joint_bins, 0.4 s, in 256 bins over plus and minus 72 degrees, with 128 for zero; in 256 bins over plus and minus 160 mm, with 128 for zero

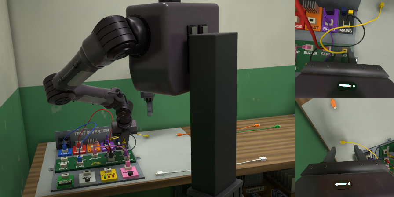R joints 93 55 -122 84 -61 6 -97, 497 -367 984, -1 2 -100, -60 80 2, 60. L joints 58 11 -100 87 -39 -45 108, 431 -108 910, 38 -27 -88, -58 -81 0, 17. Torso joints 905. Base. Camera -612 840 1442, 66 -71 -23, -74 -67 -5

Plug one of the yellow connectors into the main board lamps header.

128 127 127 127 128 128 124 138 128 128 128 128 128 128 128 0 128 128 128 128
